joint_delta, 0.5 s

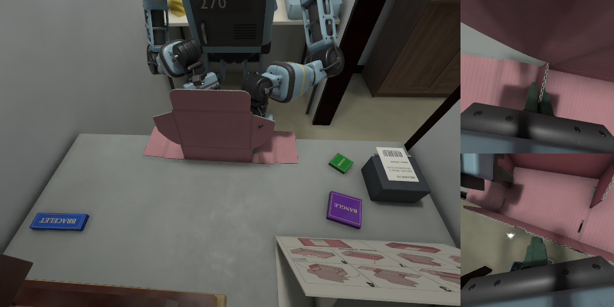R joints 29 11 -36 125 18 -97 16, 381 -45 841, 32 34 -88, 51 -85 -14, 0. L joints 56 20 -54 97 25 -89 51, 516 104 798, 36 -2 -93, -4 -100 0, 3. Torso joints 459. Base. Camera 980 89 1390, -60 -8 -80, -8 100 -4

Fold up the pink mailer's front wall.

R349596588587510634548501 L493500497493506509495497 B500500500
